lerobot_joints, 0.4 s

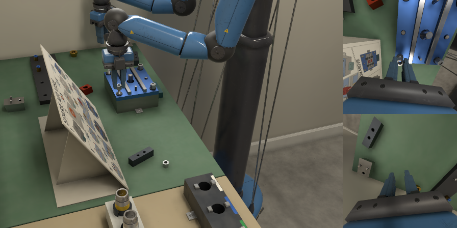R joints 41 -11 114 0 -103 19, 294 -400 952, 0 0 -100, 87 50 0, 27. L joints -39 5 99 0 -105 116, 381 -26 967, 0 0 -100, -98 22 0, 16. Torso joints 841. Base. Camera 829 1117 1711, -41 -71 -58, -88 47 4
{"right_j1.pos": 40.9, "right_j2.pos": -11.5, "right_j3.pos": 114.1, "right_j4.pos": 0.0, "right_j5.pos": -102.7, "right_j6.pos": 19.1, "right_grip.pos": 29, "left_j1.pos": -38.7, "left_j2.pos": 5.2, "left_j3.pos": 99.3, "left_j4.pos": 0.1, "left_j5.pos": -104.7, "left_j6.pos": 115.9, "left_grip.pos": 17, "t1.pos": 840.6, "forward.pos": 0.0, "left.pos": 0.0, "turn_left.pos": 0.0}

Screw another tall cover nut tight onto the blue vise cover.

{"right_j1.pos": 40.8, "right_j2.pos": -11.4, "right_j3.pos": 114.1, "right_j4.pos": 0.0, "right_j5.pos": -102.7, "right_j6.pos": 19.1, "right_grip.pos": 29, "left_j1.pos": -38.6, "left_j2.pos": 5.1, "left_j3.pos": 98.0, "left_j4.pos": 0.2, "left_j5.pos": -103.2, "left_j6.pos": 115.9, "left_grip.pos": 8, "t1.pos": 840.6, "forward.pos": 0.1, "left.pos": 0.1, "turn_left.pos": 0.0}
